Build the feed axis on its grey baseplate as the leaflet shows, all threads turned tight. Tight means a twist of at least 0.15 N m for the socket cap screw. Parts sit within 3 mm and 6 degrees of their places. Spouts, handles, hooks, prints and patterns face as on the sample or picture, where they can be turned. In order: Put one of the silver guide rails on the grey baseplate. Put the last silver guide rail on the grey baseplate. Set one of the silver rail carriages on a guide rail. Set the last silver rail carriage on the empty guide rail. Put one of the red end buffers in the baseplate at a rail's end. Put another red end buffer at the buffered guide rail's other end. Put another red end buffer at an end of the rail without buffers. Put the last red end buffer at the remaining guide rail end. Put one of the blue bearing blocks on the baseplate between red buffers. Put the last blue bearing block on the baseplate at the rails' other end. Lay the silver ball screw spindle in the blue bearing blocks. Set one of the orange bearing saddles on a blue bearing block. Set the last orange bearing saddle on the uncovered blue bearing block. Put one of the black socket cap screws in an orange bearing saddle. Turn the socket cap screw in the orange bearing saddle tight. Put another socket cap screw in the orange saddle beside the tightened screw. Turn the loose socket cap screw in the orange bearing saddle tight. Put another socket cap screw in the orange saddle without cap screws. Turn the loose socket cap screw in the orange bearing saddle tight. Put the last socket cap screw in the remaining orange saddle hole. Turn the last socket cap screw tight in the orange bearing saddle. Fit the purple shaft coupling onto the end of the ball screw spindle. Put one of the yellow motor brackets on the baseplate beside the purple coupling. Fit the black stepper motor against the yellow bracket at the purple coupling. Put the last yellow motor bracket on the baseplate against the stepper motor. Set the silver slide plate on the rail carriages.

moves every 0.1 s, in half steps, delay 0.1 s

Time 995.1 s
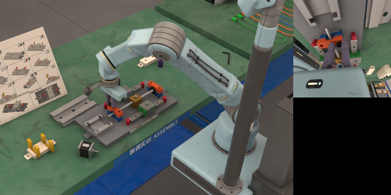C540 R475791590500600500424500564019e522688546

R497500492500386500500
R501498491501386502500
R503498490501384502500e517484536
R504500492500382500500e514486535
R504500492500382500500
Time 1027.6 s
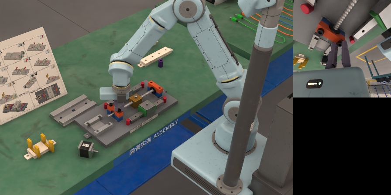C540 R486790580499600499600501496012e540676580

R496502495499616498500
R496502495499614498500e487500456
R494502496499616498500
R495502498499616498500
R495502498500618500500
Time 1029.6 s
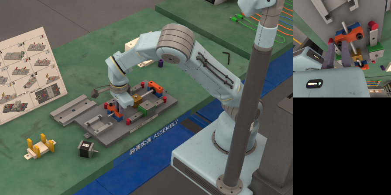C540 R484790582500600501450499587019e527685536

R496502499499434498500
R495500498500406500500
R495500493500390500500
R497500492500386500500
R499500492500384500500
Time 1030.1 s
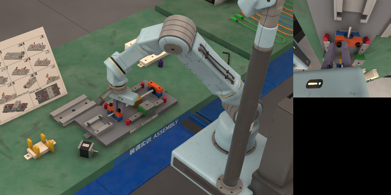C540 R483790581500600500408500539019e529682545

R502500493501386502500
R502498493501382502500
R504498492500382500500
R506500494500384500500
R507500495500386500500e511492532
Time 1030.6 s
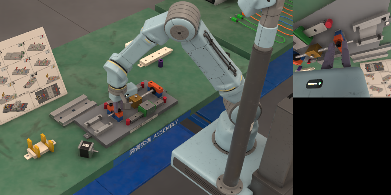C540 R483790579500600500425499434019e534677557

R508498497501386502500
R508500497501384502500
R509500501500384500500
R508500504500384500500
R508500504501384502500
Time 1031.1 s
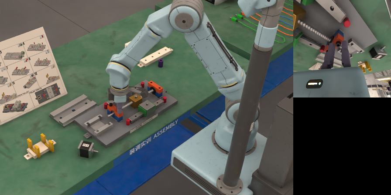C540 R485790578500600499525499403019e537675567

R506500506501384502500
R506500506500382500500
R505500509500384500500
R503500508501384502500
R499500509500388500500e506506536
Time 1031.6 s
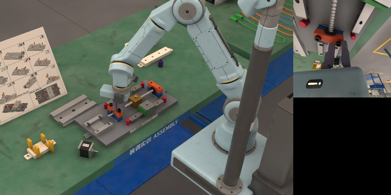C540 R487790580499600499600501492019e541676581

R497500510500386500500e504508537
R496502508500382500500
R496500506500388500500
R495500504500404500500
R494500502500422500481
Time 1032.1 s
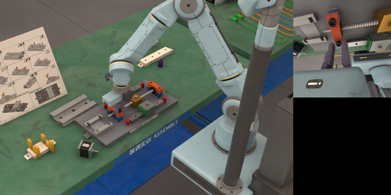C540 R486790582500600499562501579019e542678590

R496500499500456500500
R497502497
hold
hold
hold
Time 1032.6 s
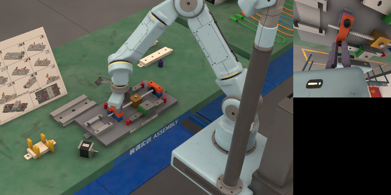C540 R485790581499600499529501596011e542679594

hold
R502500499500532500500
R504502499500566500500
R503502497500592500500
R505502496500608500500
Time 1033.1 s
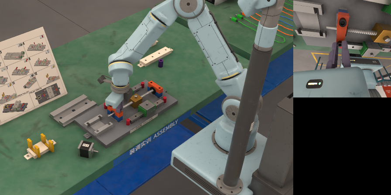C540 R486790581499600499552501586010e541678591

R504502494500616500500
R502502495499614498500e491492456
R502502495499616498500
R500502494500618500500
R500502494500616500500
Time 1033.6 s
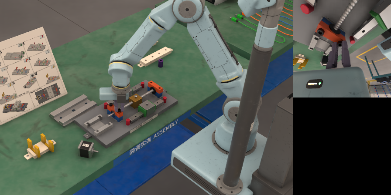C540 R486790580500600499600500496010e540676580

R498502494500616500500
R498502494499616498500
R496502495499616498500e487502456
R497502497499614498500
R495502498499614498500
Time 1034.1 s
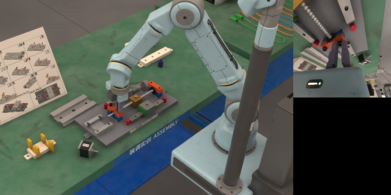C540 R485790579499600500530500405010e537675567

R495502498499618498500
R496502499497616499500
R496502501497614499500e485508457
R496502501499616498500
R496502501499614498500
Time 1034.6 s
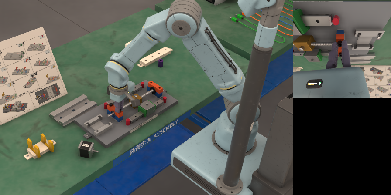C540 R484790579499600500435499424010e534677558

R497502503499618498500
R499502503500616500500
R499502503500614500500
R501504504498616501500
R501504504498614501500
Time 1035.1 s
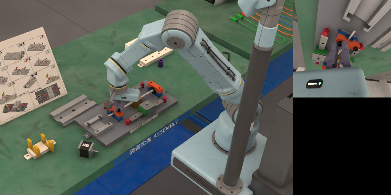C540 R484790581500600500406500534010e529681544

R501504502499600498500
R501502502499578498510
R500502500500546500508
R498504501500508500500
R498502501500468500500e500498511
